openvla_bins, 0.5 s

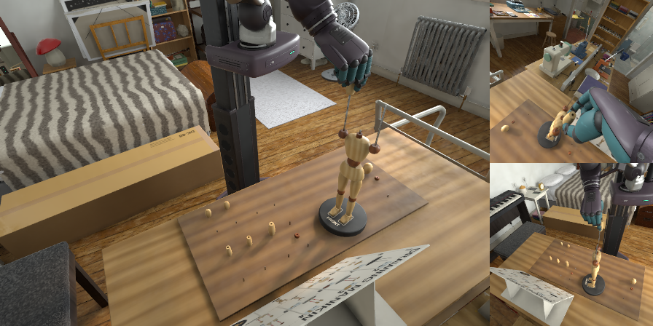R 235 -174 621, 27 61 74, 61 48 -63, 7, tips 15 31 124, 15 61 126, 7 45 63, -11 43 56, -22 42 51. Base. Camera 721, -8 -76 -64

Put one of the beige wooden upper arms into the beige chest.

128 130 130 128 128 128 0 128 128 128 128 128 128 128 128 128 128 128 128 128 128 128 128 128 128
